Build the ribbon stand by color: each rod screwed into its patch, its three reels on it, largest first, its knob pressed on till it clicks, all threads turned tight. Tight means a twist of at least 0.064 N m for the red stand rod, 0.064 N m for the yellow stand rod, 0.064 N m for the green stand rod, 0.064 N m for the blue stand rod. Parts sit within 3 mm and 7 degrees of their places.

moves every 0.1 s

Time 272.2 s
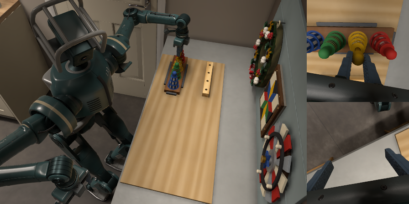C551 R435721328501600500547500588110e361679329 L539741540500600500543500590023e471699569

L500505500
L500506499
L500507499
L500509500
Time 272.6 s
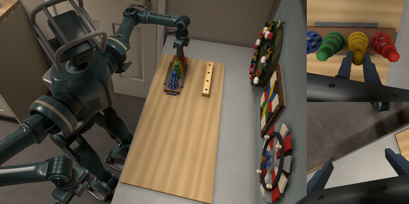C551 R435721328501600500547500588110e361679329 L539744540500600500543500590023e471699569

L500509500
L500508500
L500506500
hold
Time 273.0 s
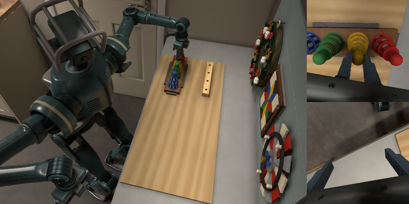C551 R435721328501600500547500588110e361679329 L539747540500600500543500590023e470699569

L500502500
hold
hold
L500502500500500501513
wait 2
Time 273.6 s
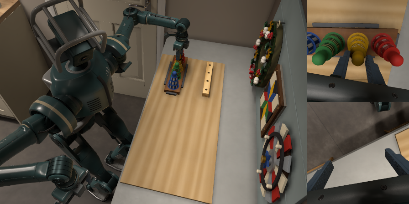C551 R435721328501600500547500588110e361679329 L539747540499600500543500590036e471699569

hold
L500496500
L500489500
L500485500
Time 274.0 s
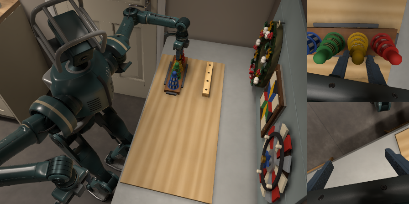C551 R435721328501600500547500588110e361679329 L539745540500600500543500590036e471699569

L500484500
L500487500
hold
L500499500
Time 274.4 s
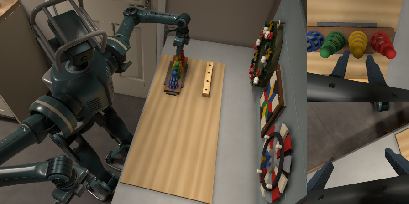C551 R435721328501600500547500588110e361679329 L539740540500600500543500590036e471699569

hold
L500500500500500500464
hold
hold
hold
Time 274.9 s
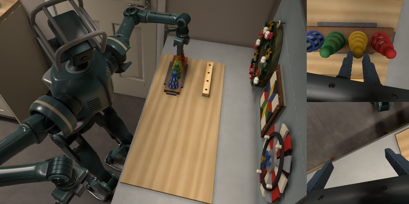C551 R435721328501600500547500588110e361679329 L539740540500600500543500590016e472699569

hold
hold
hold
hold
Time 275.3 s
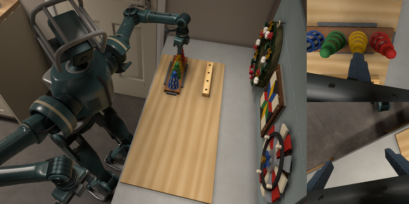C551 R435721328501600500547500588110e361679329 L539740540500600500543500590000e471699569

L500502500
L500505500
L500505500
hold
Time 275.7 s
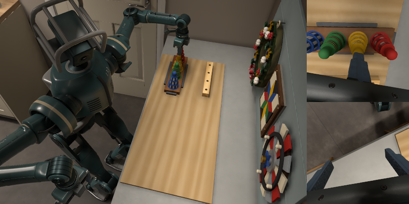C551 R435721328501600500547500588110e361679329 L539742540500600500543500590000e471699569

hold
L500504500
L500507500
L500509501
L500511501
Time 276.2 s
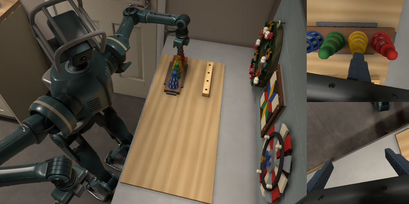C551 R435722328501600500547500588110e361679329 L539742540500600500543500590000e471699569

Re500500499 Le499504500
hold
hold
hold
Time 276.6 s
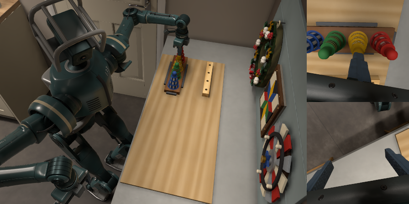C551 R435722328501600500547500588110e361679329 L539742540501600500543500590000e471699569

L500504501
L500496501500500501540
L499480501500500500540
Re500500500 L497462500500500500540e504493499
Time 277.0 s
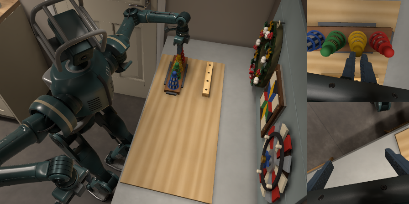C551 R435721328501600500547500588110e361679329 L539736540500600500543500590016e472699569

Re500500500 L494455501500500500540e502485499
L491458502500500500540e499481499
Re499497501 L490470502500500500540e495484500
L491482502500500500540e494487500
